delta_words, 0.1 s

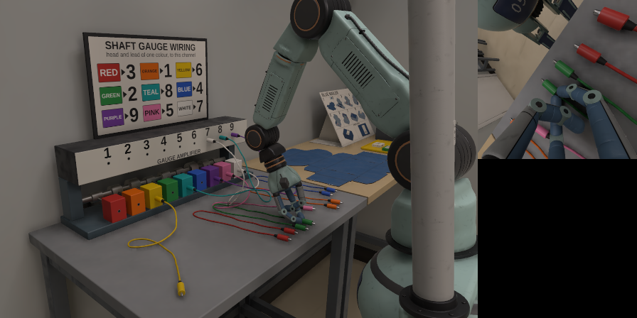R 172 431 929, 43 87 -26, -74 50 45, 15, tips 0 28 102, 9 3 144, -9 3 144. Base. Camera 1295, 0 27 96, 100 -1 0

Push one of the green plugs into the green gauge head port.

R right 0 close 15i492501497m508501497
